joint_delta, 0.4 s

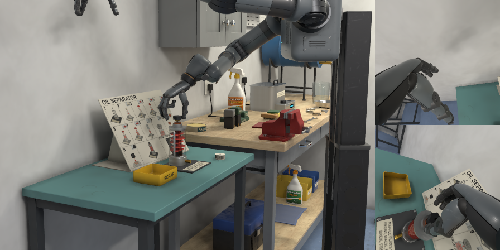R joints 44 44 -73 108 20 -60 67, 558 -24 199, 0 1 -100, 95 32 1, 50, tips 22 10 124, 26 78 125, 6 77 124, -13 40 66. L joints 85 39 -43 54 55 -82 27, 795 214 582, 0 2 -100, -100 -1 0, 96, tips 17 13 122, 29 -106 123, 6 -107 125, -18 -107 121. Torso joints 889. Base. Camera 448 1897 502, 3 -98 -17, -100 -3 0

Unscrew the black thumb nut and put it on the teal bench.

R483539511521504518488497t494504500i500500500m500500500r500500499 L495506503514499495504500 B500500499
